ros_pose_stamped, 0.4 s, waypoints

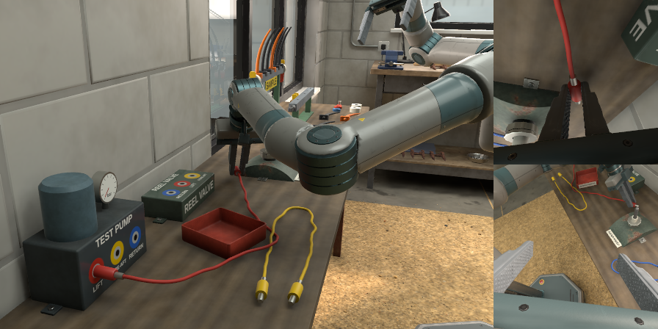R 455 -3 389, -15 71 -68, 94 -11 -33, 128. L 649 401 37, 39 -32 -87, 64 77 0, 17. Camera -134 1295 438, 61 -73 -31, -76 -64 1
right_pose: {position: {x: 0.4551, y: -0.0035, z: 0.3893}, orientation: {x: -0.726, y: -0.560, z: -0.171, w: 0.360}}
right_gripper: {position: 0.1280}
left_pose: {position: {x: 0.6490, y: 0.4009, z: 0.0370}, orientation: {x: 0.327, y: 0.909, z: -0.086, w: 0.244}}
left_gripper: {position: 0.0166}

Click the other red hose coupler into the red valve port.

right_pose: {position: {x: 0.4550, y: -0.0037, z: 0.3894}, orientation: {x: -0.726, y: -0.560, z: -0.172, w: 0.360}}
left_pose: {position: {x: 0.6487, y: 0.4032, z: 0.0881}, orientation: {x: 0.345, y: 0.903, z: -0.068, w: 0.245}}
left_gripper: {position: 0.0001}
